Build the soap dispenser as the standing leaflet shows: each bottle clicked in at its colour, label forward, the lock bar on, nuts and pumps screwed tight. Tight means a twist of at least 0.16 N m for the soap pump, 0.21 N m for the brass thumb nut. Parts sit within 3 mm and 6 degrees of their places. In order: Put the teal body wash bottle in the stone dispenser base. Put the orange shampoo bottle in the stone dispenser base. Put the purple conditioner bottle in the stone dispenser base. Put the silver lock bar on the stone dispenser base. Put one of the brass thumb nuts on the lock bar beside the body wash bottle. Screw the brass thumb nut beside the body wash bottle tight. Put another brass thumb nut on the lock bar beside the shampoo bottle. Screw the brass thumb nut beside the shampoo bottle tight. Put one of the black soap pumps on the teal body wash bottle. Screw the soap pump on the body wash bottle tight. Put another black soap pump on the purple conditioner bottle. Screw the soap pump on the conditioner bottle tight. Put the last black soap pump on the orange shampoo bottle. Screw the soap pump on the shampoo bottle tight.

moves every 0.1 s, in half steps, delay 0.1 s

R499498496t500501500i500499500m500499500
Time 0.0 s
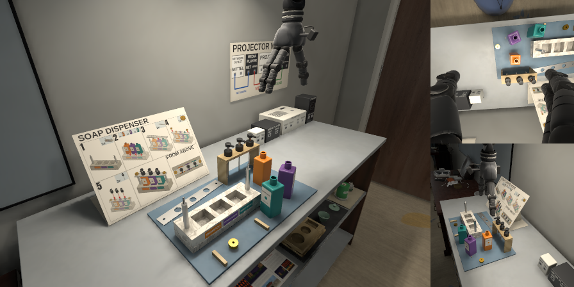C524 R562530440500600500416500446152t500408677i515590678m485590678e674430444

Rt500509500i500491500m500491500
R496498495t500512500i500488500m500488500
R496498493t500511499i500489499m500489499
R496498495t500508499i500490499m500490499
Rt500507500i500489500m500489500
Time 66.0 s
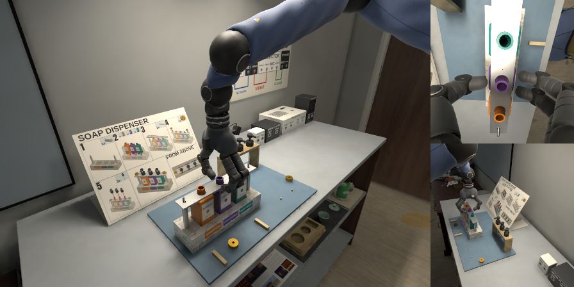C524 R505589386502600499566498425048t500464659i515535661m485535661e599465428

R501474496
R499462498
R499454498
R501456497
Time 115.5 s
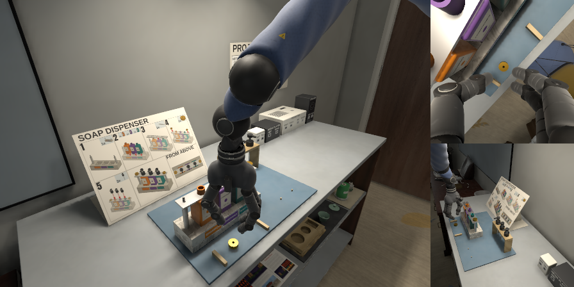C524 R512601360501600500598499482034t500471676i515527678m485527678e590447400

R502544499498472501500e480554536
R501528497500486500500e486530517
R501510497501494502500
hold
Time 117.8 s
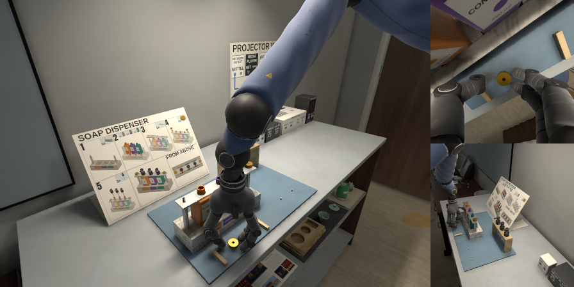C524 R512618360500600500600500507034t500471676i515527678m485527678e584464411

Ri500496500m500495500
Rt500504500i500496500m500495500
Rt500504500i500496500m500495500
Ri500496500m500495500
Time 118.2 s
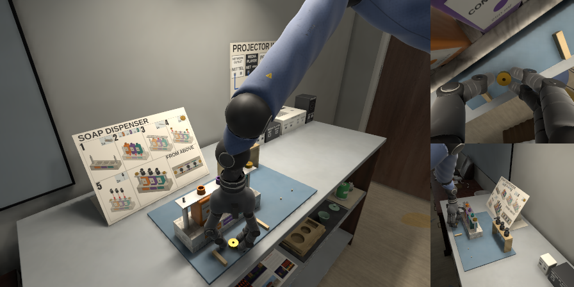C524 R512618360500600500600500507024t500475676i515523678m485522678e584464411

Rt500504500i500496500m500495500
Rt500501500i500499500m500499500
Rt500506498i500496498m500495498
Rt500511495i500492496m500491496
Rt500515494i500489496m500488495
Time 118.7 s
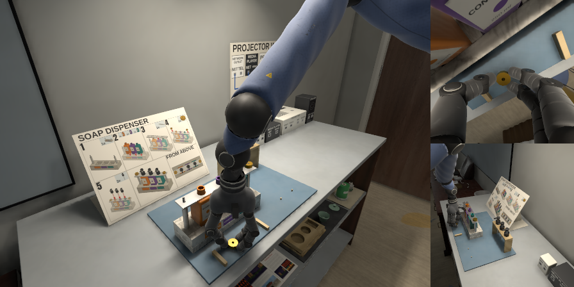C524 R512618360500600500600500507019t500478677i515520678m485519679e584464411

hold
hold
Ri500489497
Rm500489496
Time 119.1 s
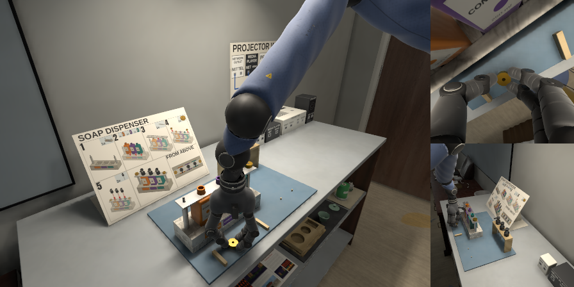C524 R512618360500600500600500507017t500480676i515519677m485518678e584464411

Rt500509497i500493498m500492498
hold
Re500516515
Re501532529
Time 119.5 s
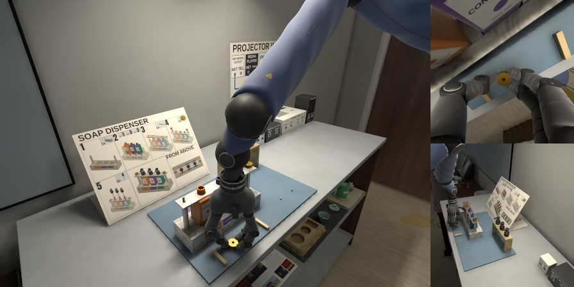C524 R512618360500600500600500507017t500479676i515519678m485518678e584464411

Re499546538
Ri500492497m500492497e500552540
R502500499502500499500e499552536
Rt500511496m500491497e498552534
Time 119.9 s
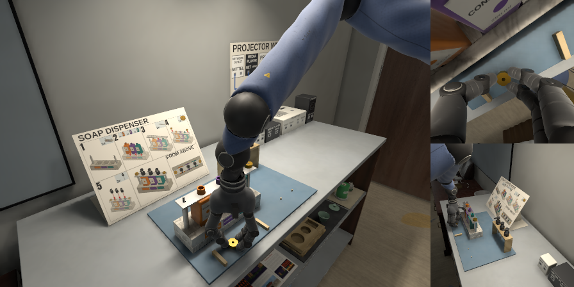C524 R512618360500600500600500507017t500479676i515519678m485518678e584472418

Rt500512495i500491496m500490496e498554534
Rt500514495i500490496m500489496e500556532
Re498556528
Re498558528
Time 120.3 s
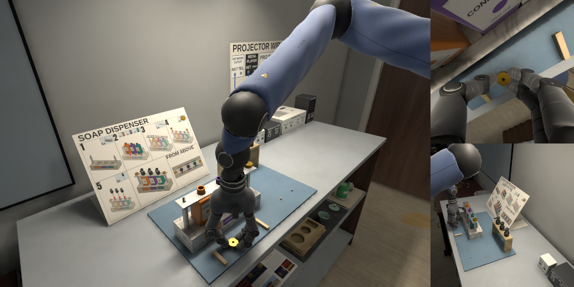C524 R512618360500600500600500507016t500479676i515519677m485518678e585484425

R501490497500498500500
R501474496500492500500t500512495i500491497m500491496
R499450496502478499500t500510496i500492498m500492497e511454488
R499430498500454500500t500509497i500493498m500493498e518434484
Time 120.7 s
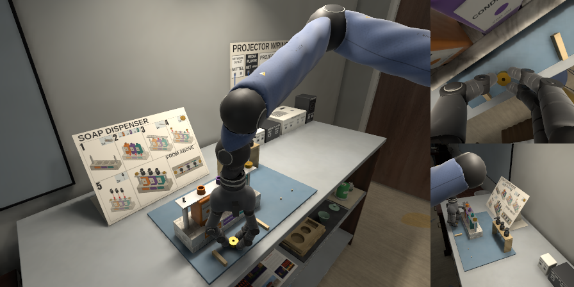C524 R512615360500600500600500510016t500480676i515519677m485518678e585489429

R497414499500432500500
R492408501500416500500t500511496i500491497m500491497
R484410501500410500500t500513495i500490496m500489496
R475418502500410500500i500489496
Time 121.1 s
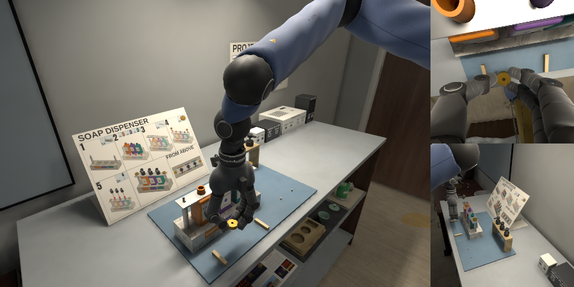C524 R511598360500600500584500554017t500479676i515519678m485518678e590472424

R468426504499410498500t500514495i500488496m500488496
R456436506499412498500e504438446
R446446507500414500500
R433458509501416502500
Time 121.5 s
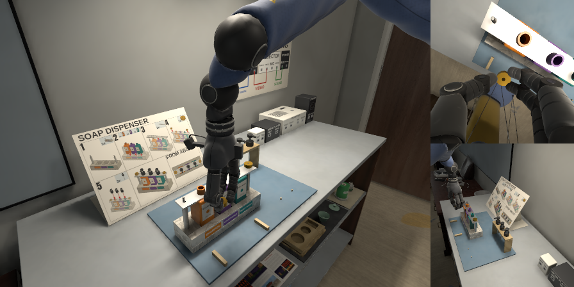C524 R504582362501600500531500595016t500480676i515519677m485518678e593457414

R424470512501418502500
R428484510500430500500
R438492509501444502500
R458504505501462502500
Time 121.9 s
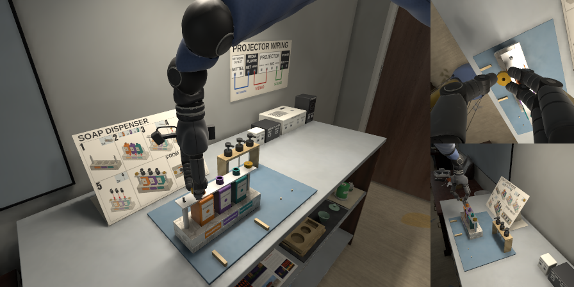C524 R489576364501600500472500596016t500480676i515519677m485518678e587450400

R478512503501476502500
R492510501501488502500
Rt500509497i500492498m500492498
R502498499
